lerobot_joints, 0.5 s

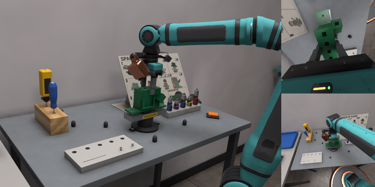R joints -33 -17 115 0 82 -63, 410 227 168, 0 0 -100, -99 -11 0, 46. Camera -465 864 474, 79 -54 -29, -55 -83 7
{"j1.pos": -33.2, "j2.pos": -17.3, "j3.pos": 115.1, "j4.pos": -0.2, "j5.pos": 82.2, "j6.pos": -62.8, "grip.pos": 42}

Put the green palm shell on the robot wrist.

{"j1.pos": -33.1, "j2.pos": -17.3, "j3.pos": 116.2, "j4.pos": -0.2, "j5.pos": 80.9, "j6.pos": -62.9, "grip.pos": 32}
